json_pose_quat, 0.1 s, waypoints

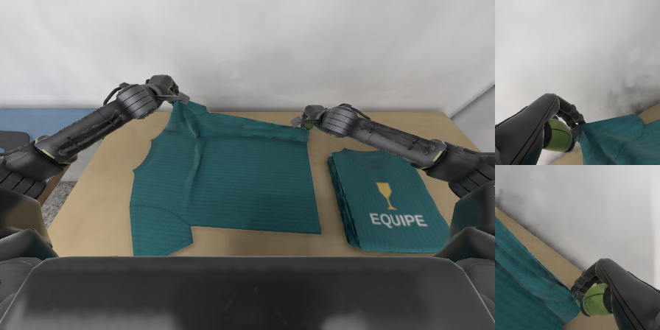R 559 -220 87, 24 -1 -97, 97 0 24, 0, tips 15 50 120, 19 59 126, 3 57 126, -12 51 122, -28 53 109. L 616 262 172, 47 4 -88, -88 -6 -47, 0, tips 13 -49 121, 24 -54 125, 4 -57 126, -12 -50 122, -27 -53 110. Base. Head 0 57. Camera 93 0 548, 54 0 -84, 0 -100 0
{"right": {"position": [0.559, -0.220, 0.087], "rotation": [0.088, 0.703, 0.701, 0.084], "gripper": 0.000, "thumb": [0.015, 0.050, 0.120], "index": [0.019, 0.059, 0.126], "middle": [0.003, 0.057, 0.126], "ring": [-0.012, 0.051, 0.122], "little": [-0.028, 0.053, 0.109]}, "left": {"position": [0.616, 0.262, 0.172], "rotation": [0.179, -0.708, 0.663, -0.163], "gripper": 0.000, "thumb": [0.013, -0.049, 0.121], "index": [0.024, -0.054, 0.125], "middle": [0.004, -0.057, 0.126], "ring": [-0.012, -0.050, 0.122], "little": [-0.027, -0.053, 0.110]}, "base": [0.000, 0.000, 0.000], "head": [0.001, 1.001]}

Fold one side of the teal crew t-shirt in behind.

{"right": {"position": [0.558, -0.220, 0.087], "rotation": [0.085, 0.703, 0.701, 0.082], "thumb": [0.021, 0.076, 0.104], "index": [0.019, 0.036, 0.115], "middle": [0.005, 0.045, 0.120], "ring": [-0.012, 0.052, 0.122], "little": [-0.027, 0.054, 0.109]}, "left": {"position": [0.602, 0.262, 0.171], "rotation": [0.178, -0.710, 0.663, -0.160], "thumb": [0.020, -0.075, 0.104], "index": [0.020, -0.036, 0.115], "middle": [0.004, -0.046, 0.120], "ring": [-0.012, -0.051, 0.122]}, "base": [0.000, 0.000, -0.001], "head": [-0.014, 1.001]}
